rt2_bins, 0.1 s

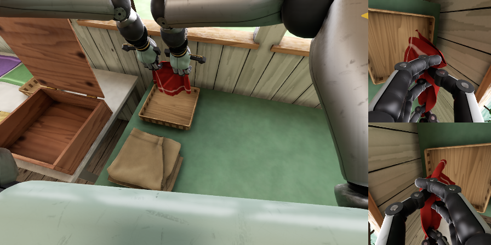R 666 49 294, 47 -9 -88, -86 16 -48, 0, tips 0 -6 142, 23 -13 140, 0 10 149, -23 -1 145. L 689 180 296, 47 -9 -88, 86 -16 48, 0, tips 0 6 142, 23 9 140, 0 -10 149, -23 5 144. Base. Head 5 57. Camera 126 7 702, 54 4 -84, 8 -100 0

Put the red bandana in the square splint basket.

0 131 128 128 128 128 128 255 128 128 128 128 128 128 128 128 128 128 128 128 131 127 128 128 128 128 254 128 128 128 128 128 128 128 128 128 128 128 128 128 128 128 128 128
